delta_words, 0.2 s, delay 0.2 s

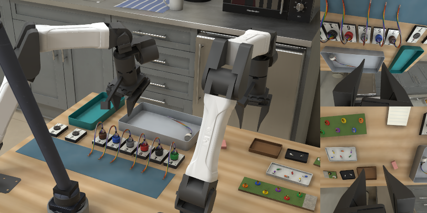R 261 654 1106, -1 100 -3, -95 0 31, 45. L -106 649 1185, 6 94 34, -86 -13 50, 43. Camera 778, 0 47 88, 100 -1 0

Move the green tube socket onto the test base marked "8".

R right 0 L right 72 down 15 near 67 tipaway 5 cw 4 tipright 7
